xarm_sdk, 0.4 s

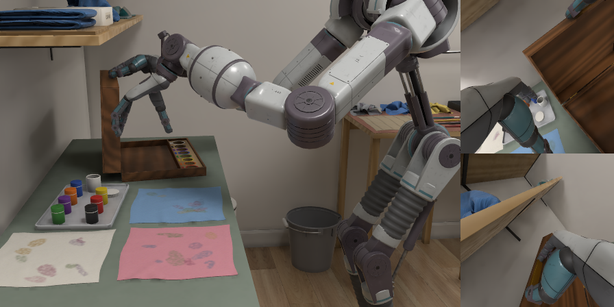R 912 -143 318, 94 13 -30, 13 -99 0, 42, tips 23 14 153, 21 98 154, 8 55 79. L 809 112 189, 0 0 -100, -100 0 0, 119, tips 22 14 152, 30 -130 154, 6 -130 154. Base. Camera 712 1601 553, -10 -95 -29, -99 11 0
right.set_servo_cartesian([912.4, -143.0, 317.6, -179.5, -72.5, 7.2])
right.set_gripper_position(301)
right.move_thumb(22.6, 14.1, 153.3)
right.move_index(21.4, 97.8, 154.4)
right.move_middle(8.5, 55.3, 78.8)
left.set_servo_cartesian([808.7, 111.5, 188.6, 180.0, 0.0, -90.0])
left.set_gripper_position(850)
left.move_thumb(21.5, 13.5, 151.9)
left.move_index(29.9, -129.6, 153.6)
left.move_middle(5.8, -130.1, 154.5)
base.move(0.0, 0.0, 0.0)

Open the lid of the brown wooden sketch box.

right.set_servo_cartesian([919.0, -142.4, 314.3, -179.5, -72.3, 7.3])
right.set_gripper_position(191)
right.move_thumb(21.5, 42.0, 149.3)
right.move_index(25.4, 70.4, 149.5)
right.move_middle(8.5, 55.4, 78.7)
left.set_servo_cartesian([809.1, 111.4, 188.4, 180.0, 0.0, -90.0])
